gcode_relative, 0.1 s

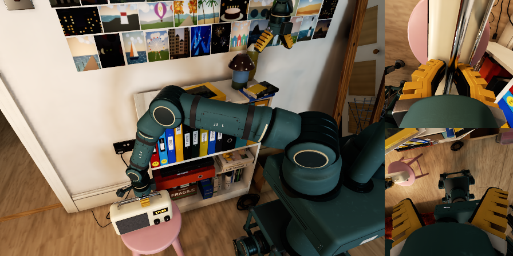R 463 39 1162, 0 0 -100, 0 -100 0, 87. L 350 606 621, 0 0 -100, 100 2 0, 13. Camera -241 579 1459, 74 -24 -63, -31 -95 0

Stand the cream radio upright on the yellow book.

T2 G91 G1 X0.0 Y0.0 Z0.0 A0.0 B0.0 C0.0 S0.0
